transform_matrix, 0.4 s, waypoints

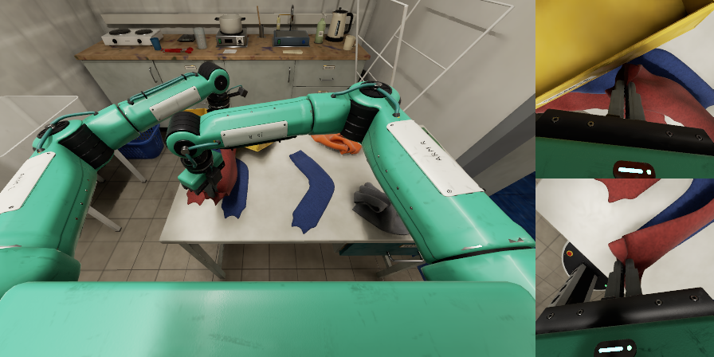R 425 163 987, 1 0 -100, 88 -47 1, 4. L 684 158 986, -1 0 -100, -90 -44 1, 4. Base. Head 0 52. Camera 132 2 1424, 62 0 -79, 0 -100 0
right matrix: 0.466 0.885 0.011 0.425 0.885 -0.466 -0.001 0.163 0.004 0.011 -1.000 0.987; gripper: 0.004
left matrix: 0.438 -0.899 -0.007 0.684 -0.899 -0.438 -0.003 0.158 -0.001 0.008 -1.000 0.986; gripper: 0.004
base: 0.000 0.000 0.000
head: -0.001 0.901

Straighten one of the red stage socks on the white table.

right matrix: 0.465 0.885 0.010 0.460 0.885 -0.465 -0.002 0.009 0.002 0.010 -1.000 0.981; gripper: 0.001
left matrix: 0.437 -0.899 -0.006 0.718 -0.899 -0.437 -0.003 0.002 0.000 0.007 -1.000 0.983; gripper: 0.001
head: 0.000 0.901
